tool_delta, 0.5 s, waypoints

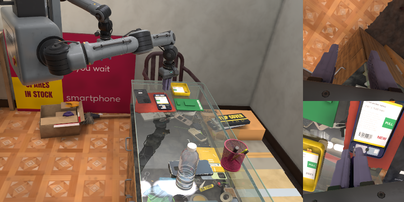R 148 704 1383, 0 100 0, -83 0 -56, 9. L -235 661 1650, 0 100 -1, 83 0 56, 50. Base. Camera 1723, 5 50 87, 100 -9 0

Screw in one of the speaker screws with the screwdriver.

R498503502499500631491 L500500500 B500500500
